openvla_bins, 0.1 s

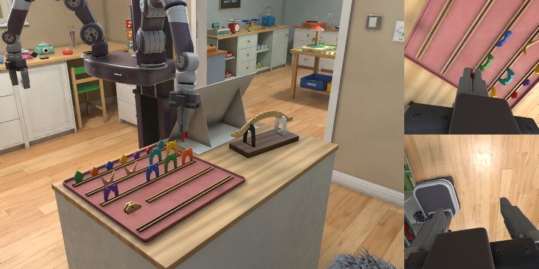R -868 -240 1739, 0 92 39, -81 -23 55, 94. L -66 -22 1251, -7 98 19, -95 -12 28, 6. Base. Camera 650, 0 -92 -39

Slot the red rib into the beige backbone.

128 128 128 128 128 128 255 143 121 136 128 120 123 0 128 128 128
